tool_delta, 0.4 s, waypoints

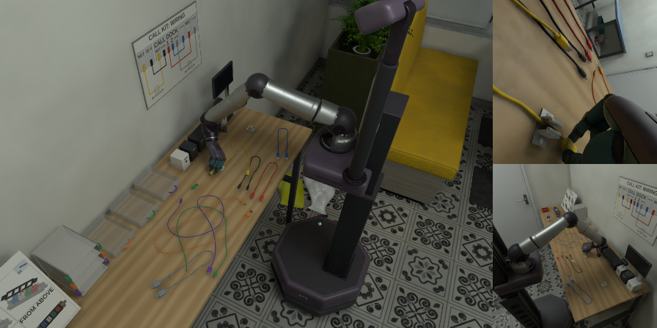R -149 1273 1197, -35 86 -37, 71 -2 -70, 2, tips 15 35 124, 16 58 126, 6 45 62, -10 43 56, -22 42 51. Base. Camera 2112, 0 72 70, 100 0 0

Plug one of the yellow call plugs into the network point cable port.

R473485507529500549498t502513496i502487495m500500500r500500500l500500500 B500500500
